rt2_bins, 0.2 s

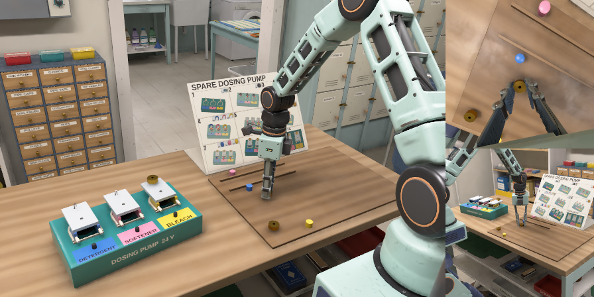R 518 -39 34, 0 1 -100, 70 -71 -1, 26. Base. Camera -208 512 635, 78 -43 -46, -47 -88 3

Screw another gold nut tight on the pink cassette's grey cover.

0 128 130 146 128 128 134 225 128 128 128
